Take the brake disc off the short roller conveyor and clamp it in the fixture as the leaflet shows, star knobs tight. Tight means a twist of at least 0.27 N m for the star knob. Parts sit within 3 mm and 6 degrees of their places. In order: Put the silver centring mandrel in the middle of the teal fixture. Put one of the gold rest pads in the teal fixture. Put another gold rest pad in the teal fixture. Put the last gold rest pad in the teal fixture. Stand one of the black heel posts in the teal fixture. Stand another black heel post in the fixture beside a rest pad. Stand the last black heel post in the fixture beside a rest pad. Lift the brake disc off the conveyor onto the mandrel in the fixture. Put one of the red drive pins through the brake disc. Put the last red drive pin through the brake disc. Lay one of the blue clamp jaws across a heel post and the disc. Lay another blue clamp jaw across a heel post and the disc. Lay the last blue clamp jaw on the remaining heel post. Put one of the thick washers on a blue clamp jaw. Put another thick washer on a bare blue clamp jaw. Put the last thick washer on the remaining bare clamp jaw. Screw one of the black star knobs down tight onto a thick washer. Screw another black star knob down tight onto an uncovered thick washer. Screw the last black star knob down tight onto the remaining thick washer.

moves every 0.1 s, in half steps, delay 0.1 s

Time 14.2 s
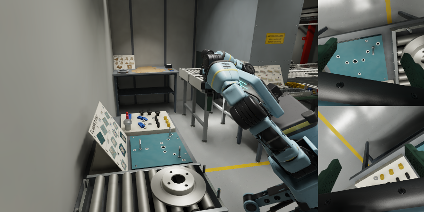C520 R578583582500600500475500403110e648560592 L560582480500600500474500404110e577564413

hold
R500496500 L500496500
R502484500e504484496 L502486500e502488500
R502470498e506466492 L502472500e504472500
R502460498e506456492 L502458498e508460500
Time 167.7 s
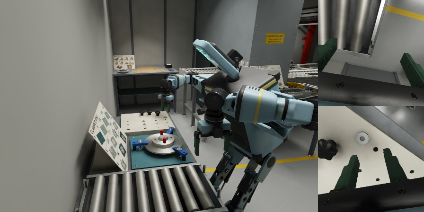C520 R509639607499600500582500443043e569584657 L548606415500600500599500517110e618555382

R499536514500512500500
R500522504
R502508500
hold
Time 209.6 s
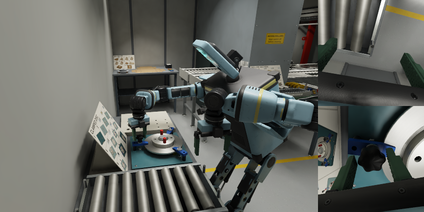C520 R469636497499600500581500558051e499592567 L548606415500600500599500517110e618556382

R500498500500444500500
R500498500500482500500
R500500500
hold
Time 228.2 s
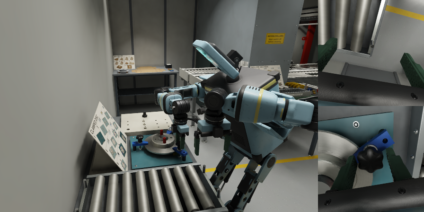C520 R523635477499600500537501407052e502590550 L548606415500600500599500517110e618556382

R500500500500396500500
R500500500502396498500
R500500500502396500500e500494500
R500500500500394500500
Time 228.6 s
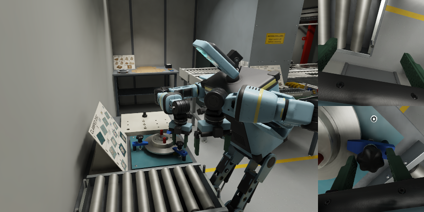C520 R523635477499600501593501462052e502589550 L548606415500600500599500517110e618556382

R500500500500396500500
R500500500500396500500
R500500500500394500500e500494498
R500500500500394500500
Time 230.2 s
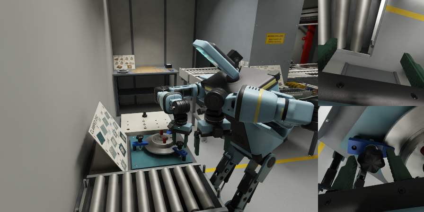C520 R523635477499600501410499543052e502588550 L548606415500600500599500517110e618555382

hold
R500500500500500500473
hold
hold
hold
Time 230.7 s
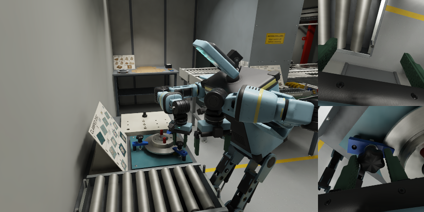C520 R523635477499600501409499542038e502588550 L548606415500600500599500517110e618555382

hold
hold
R500500500500524500500
R500500500500568500500e500498500
R500500500500596500500
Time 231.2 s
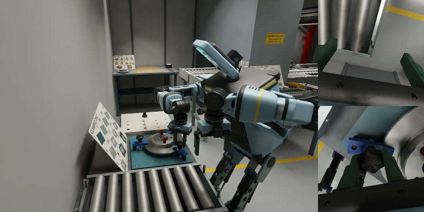C520 R523635477499600501413499549038e502588550 L548606415500600500599500517110e618555382

R500500500500604500500
R502500500500604500500e500500500
R502500500500604500500
R502500500500606500500
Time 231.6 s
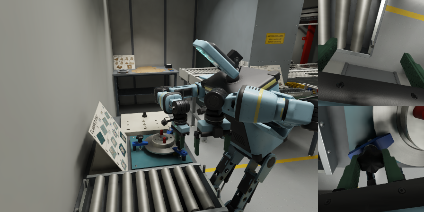C520 R523635477499600501471499596038e502588550 L548606415500600500599500517110e618555382

R502500498500606500500e500500500
R502500498500604500500
R502500498500604502500
R502500498500604502500
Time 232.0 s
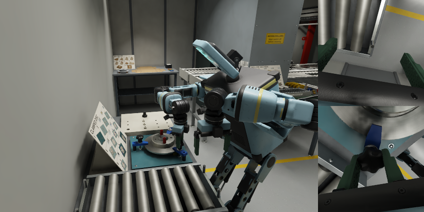C520 R523635477499600501549500587038e502588550 L548606415500600500599500517110e618555382

R500500498500604502500e500498498
R500500498500604502500
R500500498500604502500
R500500498500604502500e500498498
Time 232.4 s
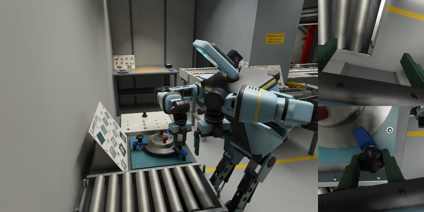C520 R523635477499600500597500525038e502589550 L548606415500600500599500517110e618556382

R500500498500606502500
R500500498500606502500
R500500498502606502500
R500500498502604502500e502498496
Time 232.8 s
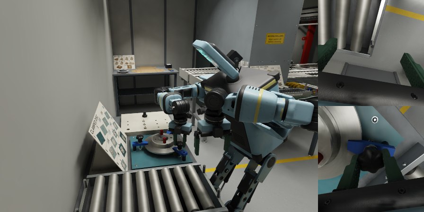C520 R523635477500600500579500439038e502590550 L548606415500600500599500517110e618556382

R498500498500604502500
R498500498502604502500
R498500498502606502500e500500498
R498500498502604500500
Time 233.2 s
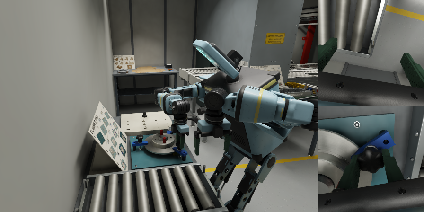C520 R524636477499600500521500402038e502590550 L548606415500600500599500517110e618555382

R498500498502604500500
R498500498502604500500
R498500500502606500500e500498500
R498500500502582500500
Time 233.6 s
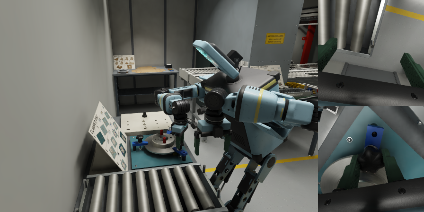C520 R524636477499600500445500416037e503591550 L548606415500600500599500517110e618556382

R498500500502538500500
hold
hold
R500500500502500500514
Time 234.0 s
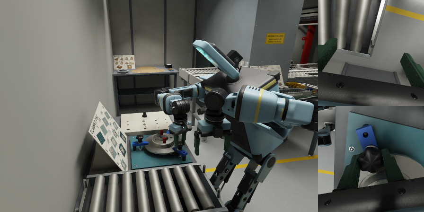C520 R523636477499600500418499443037e502591550 L548606415500600500599500517110e618556382

hold
hold
hold
R500500500500492500500
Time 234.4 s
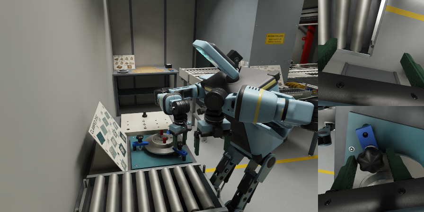C520 R523636477499600500418500443051e503591550 L548606415500600500599500517110e618556382

R500500500500456500500
R500500500500416500500
R500500500500398500500
R500500500500394500500e500492500
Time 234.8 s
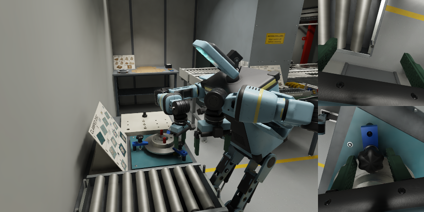C520 R523636477499600501441500419052e503591550 L548606415500600500599500517110e618556382

R500500500500394500500
R500500500500396500500
R500502500500396500500
R498500500500396500500e500494500
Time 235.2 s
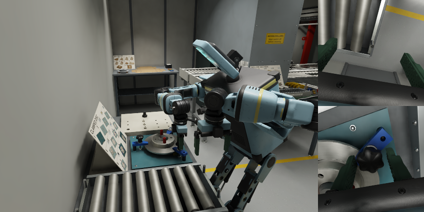C520 R523636477499600500528500404052e503590550 L548606415500600500599500517110e618555382

R500500500502394500500
R500500500502396500500
R500500500500396498500
R500500500500396498500e498494502
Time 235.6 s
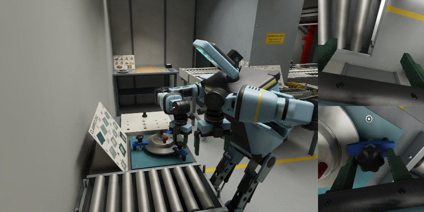C520 R523636477499600501583501445052e503589550 L548606415500600500599500517110e618555382

R500500500500394500500
R500498500500394500500
R500498500500394500500
R500500500500396500500e500494500
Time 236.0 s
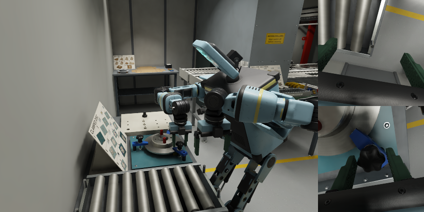C520 R523635477499600501595501532052e502589550 L548606415500600500599500517110e618556382

R500500500500394500500
R500500500500396500500
R500502500500396500500
R500500500500396500500e500494500
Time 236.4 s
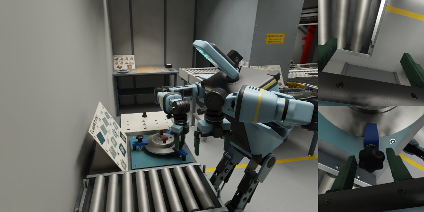C520 R523636477499600501551500586052e502588550 L548606415500600500599500517110e618556382

R500500500500396500500
R500500500500396500500
R500500500500394500500
R500500500500394500500e500496500
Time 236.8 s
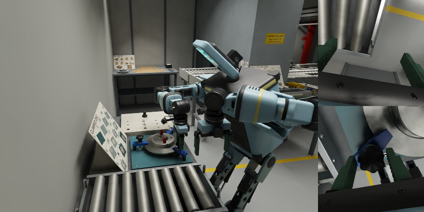C520 R523636477499600500475499597052e502588550 L548606415500600500599500517110e618556382

R500500500500396500500
R500500500500404500500
R500500500500440500500
R500500500500478500500
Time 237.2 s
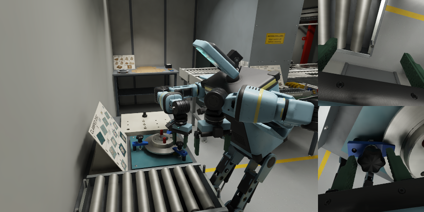C520 R523636477499600500414499551052e502588550 L548606415500600500599500517110e618555382

hold
hold
R500500500500502500473
hold
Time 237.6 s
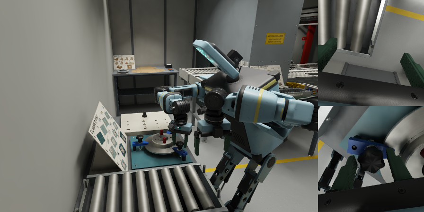C520 R523636477499600500409499542051e502588550 L548606415500600500599500517110e618555382

hold
hold
R500500500500508498500
R500500500500544498500
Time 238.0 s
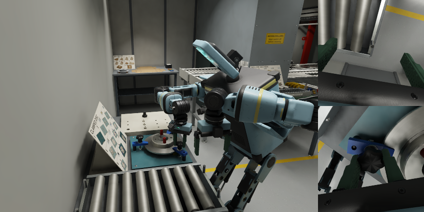C520 R523636477499600500410499543038e502588550 L548606415500600500599500517110e618555382

R500500500500584500500e500496500
R502500500500602500500
R502500500500606500500
R502500500500604500500e500500500
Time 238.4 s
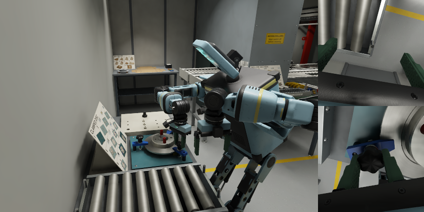C520 R523636477499600500444499583037e502588550 L548606415500600500599500517110e618555382

R502500500500604500500
R502500500500604500500
R502500498500604500500
R502500498500604500500e500498498
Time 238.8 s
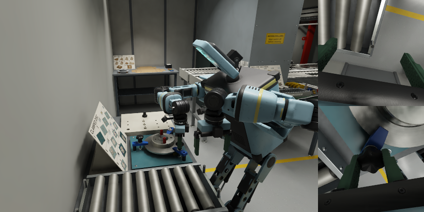C520 R523636477499600501521500598037e502588550 L548606415500600500599500517110e618555382

R502500498500606500500
R502500498500606502500
R502500498500604502500
R502500496500604502500e500498498
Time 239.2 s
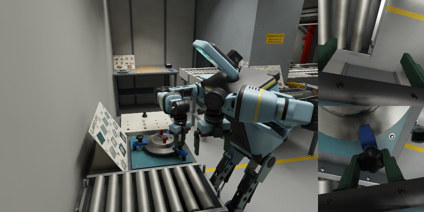C520 R523636477499600500585500553038e502589550 L548606415500600500599500517110e618556382

R500500496500606502500
R500500496500604502500
R500500496500604502500
R500500496500604502500e502498498
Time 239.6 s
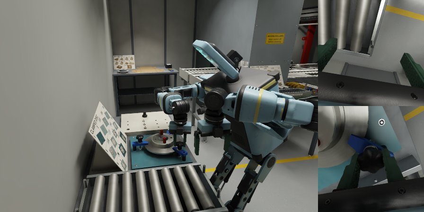C520 R523636477500600500594501466037e502590550 L548606415500600500599500517110e618556382

R500500496500606502500
R498500496500606502500
R498500498502604502500e500500496
R498500498502604502500
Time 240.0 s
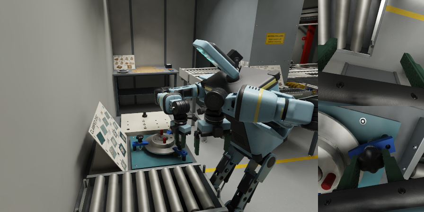C520 R524636477500600500549500413037e502590550 L548606415500600500599500517110e618555382

R498500498502606502500
R498500498502604500500
R498500498502604500500e502498496
R498500498502606500500
